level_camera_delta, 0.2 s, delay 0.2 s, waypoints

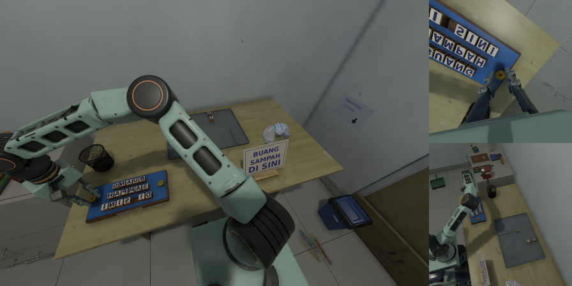R -464 538 194, 1 100 0, -46 0 -89, 24. Base. Camera 603, 0 76 65, 100 0 0

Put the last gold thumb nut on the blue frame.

R500504500500500501476 B500499500
